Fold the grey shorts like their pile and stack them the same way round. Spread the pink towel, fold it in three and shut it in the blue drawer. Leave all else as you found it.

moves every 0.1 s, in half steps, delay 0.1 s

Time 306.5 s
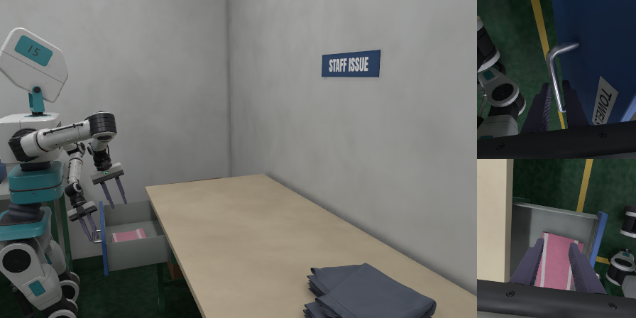C512 R370638656524597509409526467044e383543588 L323695696544583466589466532016e276598780

L500500500500500500495
L500500500
L498500500500500500497
hold
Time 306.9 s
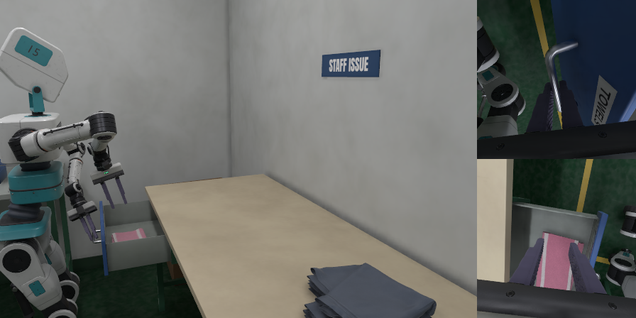C512 R370638656524597509409526467044e383543588 L324694696544583466588466532012e276598780

L498500500500500500497
L498500500500500500497
L498500500500502500497
L498500500500502500497
L498500500500502500505
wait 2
L504500501
L511500504
L518500508501500498500
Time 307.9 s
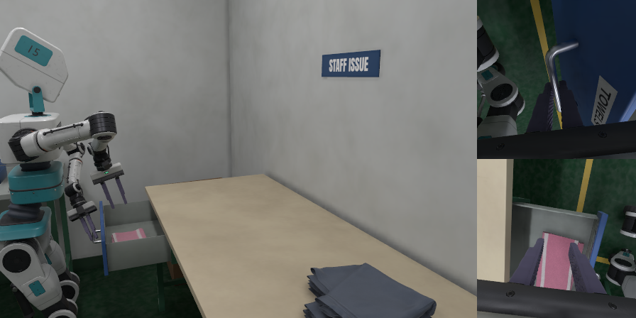C512 R370638656524597509409526467044e383543588 L324694696544583466588466532012e276598780

L525500511503500495500
L529500512503500493500
L534500513503502493500
L536500514503502495500
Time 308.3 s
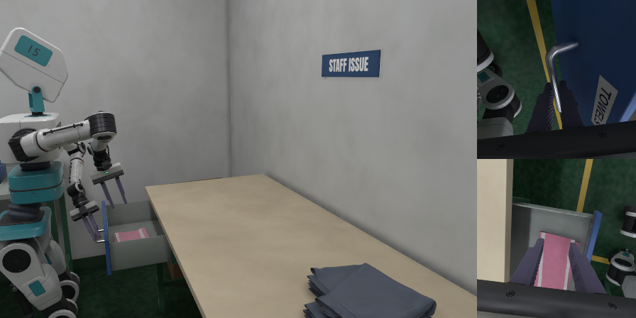C512 R370638656524597509409526467044e383543588 L328694698546582466587464532012e278598780

L541500515503500493500
L543500517504500493500
L543500517504500493500
L545500516503502493500
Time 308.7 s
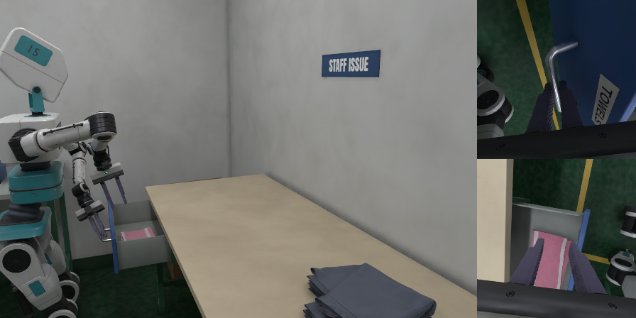C512 R370638656524597509409526467044e383543588 L335694700549581468586461532012e280597780

L547500518503502493500e520494499
L550500519504502491500e520496497
L547500518504500491500e516500496
L547500518504500493500
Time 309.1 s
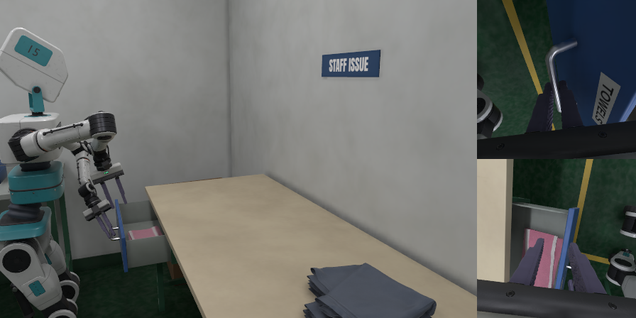C512 R370638656525597509409526467044e383543588 L346694704553579469584455531012e284597779

L550498519503502493500
L552498519502502491500
L550498519504500491500
L547498518504500493500
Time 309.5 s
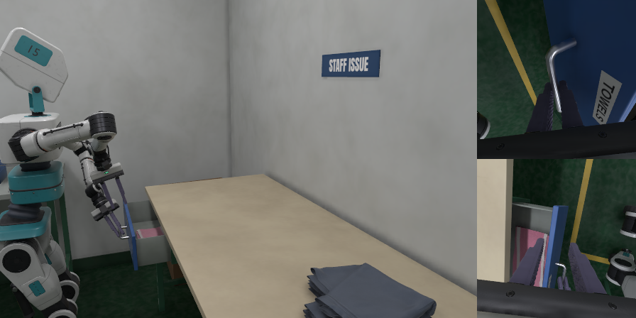C512 R370638656524597509409526467044e383543588 L355694707557577470582451530012e287597779

L550498519504500493500
L550498519504502491500
L547498518504502491500
L545498516503502493500
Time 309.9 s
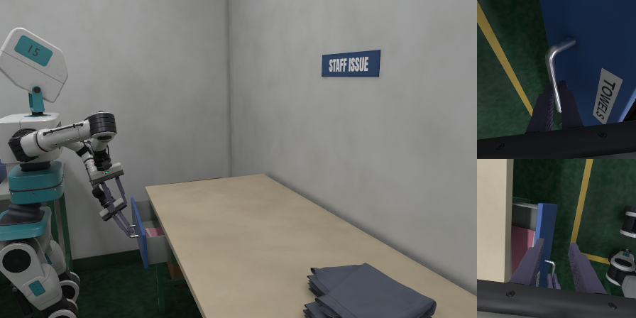C512 R370638656524597509409526467044e383543588 L366694711561574472579446529012e290598777

L543498517503500493500
L543498517504500493500
L539498516504500493500e517500494
L536498514503500493500
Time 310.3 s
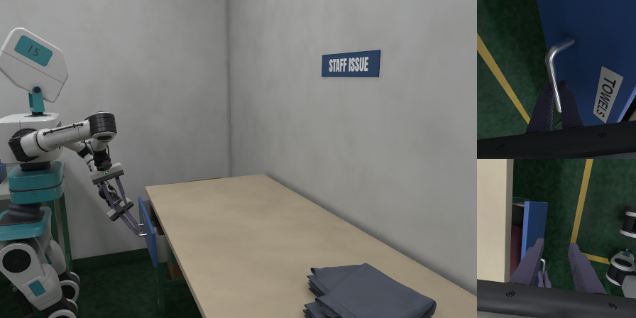C512 R370638656524597509409526467044e383543588 L375694715565572474576442528012e294598776

L534498513503502493500
L532498513
L529498512503500495500
L525498511503500495500
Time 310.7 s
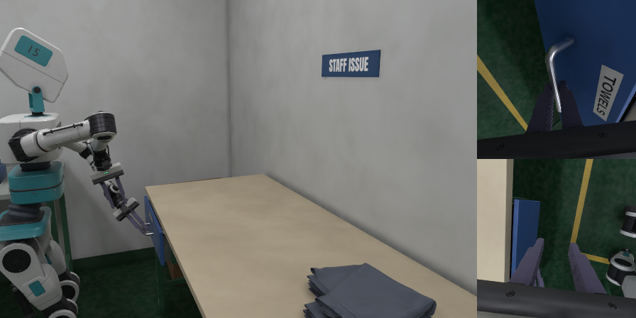C512 R370638656524597509409526467044e383543588 L383694717567570474574439527012e296599774

L521498510
L518498508501500496500
L516498507
hold
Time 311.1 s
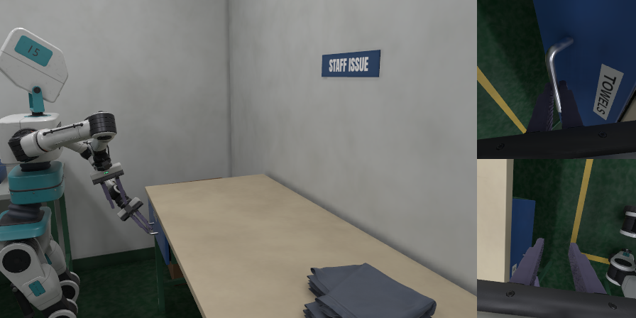C512 R370638656524597509409526467044e383543588 L387694719569568475573437527012e297600773

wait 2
L502498501
L505498503
L507498503
L507498504
L509498504
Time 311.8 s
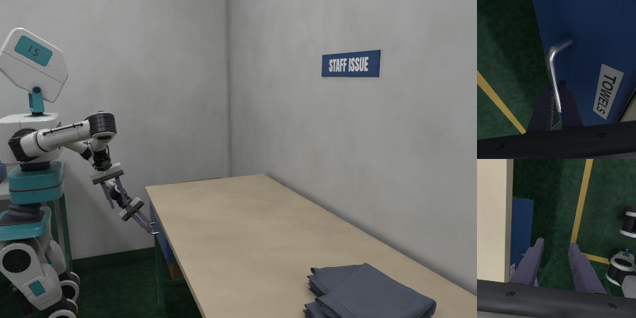C512 R370638656525597509409526467044e383543588 L388694719569568475573437527012e298600773

L509498504501500498500
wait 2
L505498503501500498520
L503498503
L502498501
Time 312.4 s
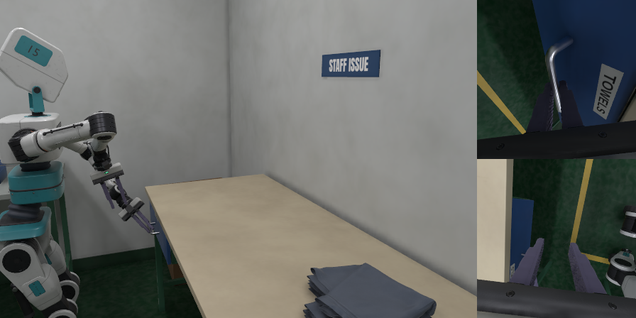C512 R370638656524597509409526467044e383543588 L388694719569568475572436527012e297600773

hold
hold
hold
hold
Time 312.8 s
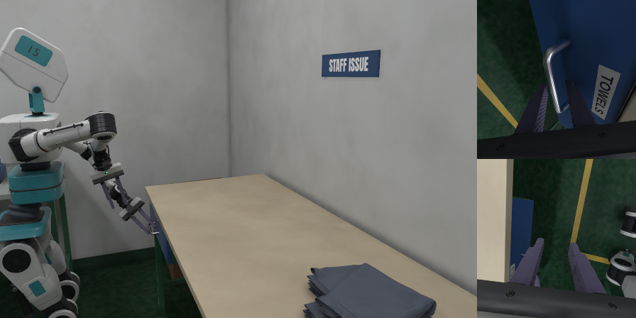C512 R370638656524597509409526467044e383543588 L388694720570567475572436526032e297600773

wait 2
L498498500
L489490505
L479480509
L474476510
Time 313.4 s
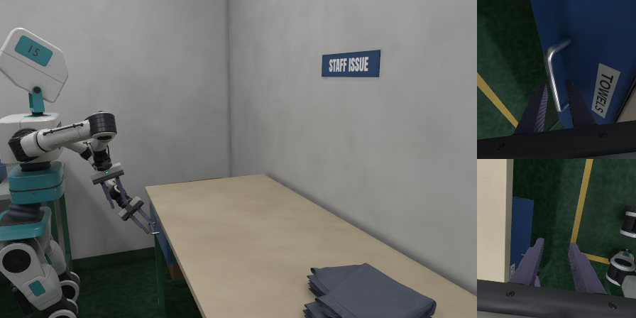C512 R370638656524597509409526467044e383543588 L387692720570567475572436526032e295598775

L473474508
L475474508
L476476510
L476476510
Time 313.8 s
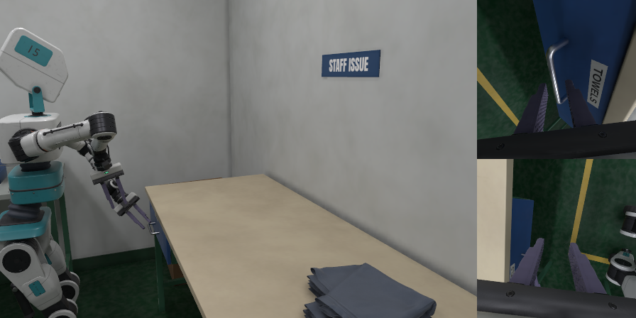C512 R370638656524597509409526467044e383543588 L381686722570567475572436526032e290594779

L474474510
L471472509
L469470509500500502500
L467470510499500506500
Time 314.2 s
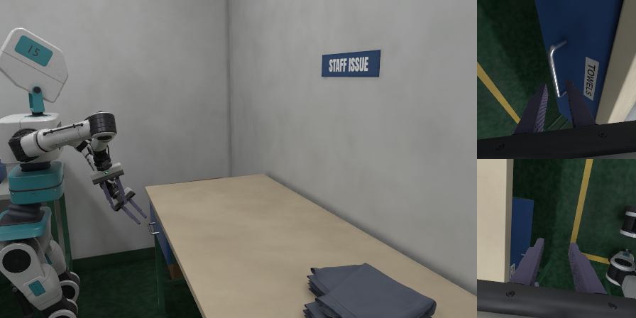C512 R370638656524597509409526467044e383543588 L374680724569568475572436526032e284588783

L465468510500498508500
L463468509501498512500e492450516
L461470507501496514500e495450514
L460470505501496514500e490456511
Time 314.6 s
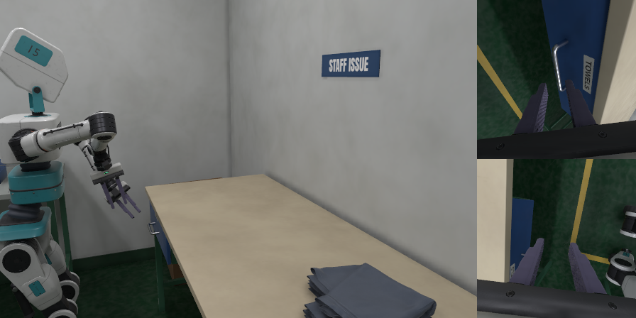C512 R370638656524597509409526467044e383543588 L367674726565572476575440527032e282581786

L460470503501498512500e484460510
L460472505501498512500e475470508
L462476505499496513500e473476506
L466478502498498511500e476480504
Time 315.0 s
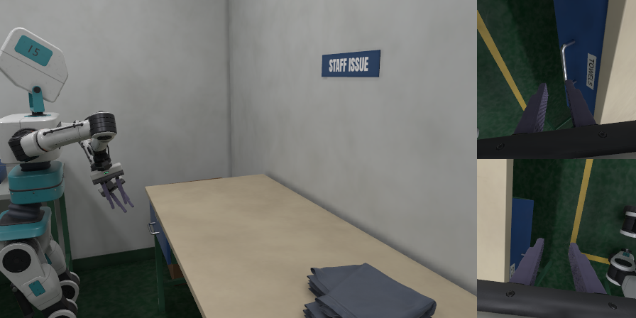C512 R370638656524597509409526467044e383543588 L358667727559578479580448528032e278572788

L471480501500498510500e474488504
L484488500e486492503
Le498498500
L500500500
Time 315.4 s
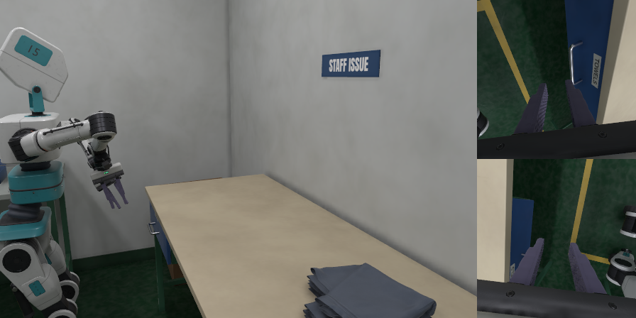C512 R370638656524597509409526467044e383543588 L352663728554582479583453530032e273569789

hold
R500500500
hold
hold
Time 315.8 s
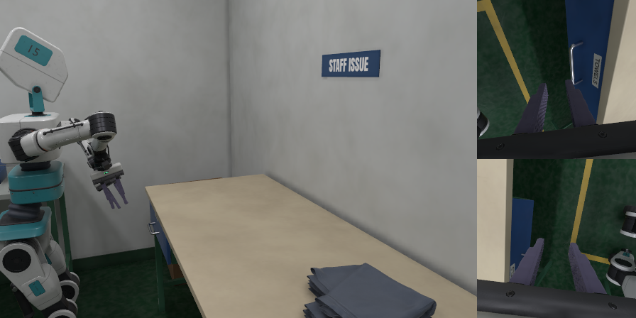C512 R370638656524597509409526467044e383543588 L352663728554582479583453530032e272569789

hold
hold
hold
hold
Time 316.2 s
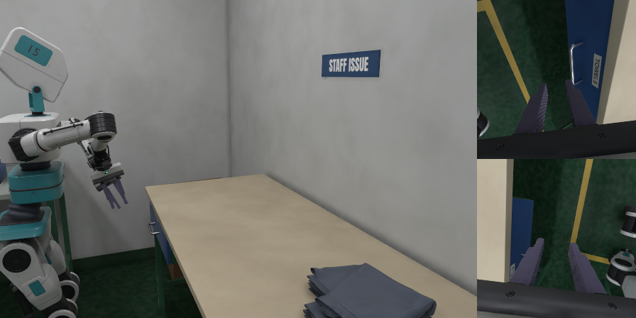C512 R370638656524597509409526467044e383543588 L352663728554582479583453530032e272569789

hold
hold
hold
hold
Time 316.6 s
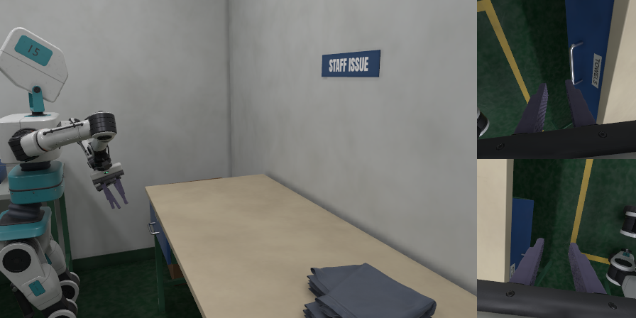C512 R370638656524597509409526467044e383543588 L352663728554582479583453530032e272569789

done
